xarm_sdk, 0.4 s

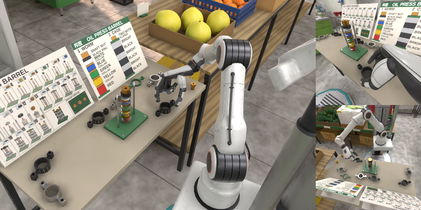R 409 -342 58, -7 58 -81, 99 11 0, 45, tips 21 21 176, 21 112 178, 9 62 105, -14 57 94, -30 55 84. Base. Camera 73 635 959, 27 -69 -67, -91 -41 6
arm.set_servo_cartesian([409.0, -342.0, 57.5, -179.6, -36.0, 96.3])
arm.set_gripper_position(282)
arm.move_thumb(21.3, 20.7, 176.3)
arm.move_index(21.4, 112.5, 178.1)
arm.move_middle(8.9, 61.9, 105.3)
arm.move_ring(-14.0, 57.1, 93.9)
arm.move_little(-30.2, 55.5, 84.2)
base.move(0.0, 0.0, 0.0)

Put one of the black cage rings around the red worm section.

arm.set_servo_cartesian([413.7, -340.8, 44.9, -179.6, -36.0, 96.2])
arm.set_gripper_position(280)
arm.move_thumb(21.2, 20.6, 176.3)
arm.move_index(21.4, 112.7, 178.1)
arm.move_middle(8.8, 62.2, 104.9)
arm.move_ring(-14.0, 57.4, 93.5)
arm.move_little(-29.9, 55.9, 84.0)
base.move(0.0, 0.1, 0.0)
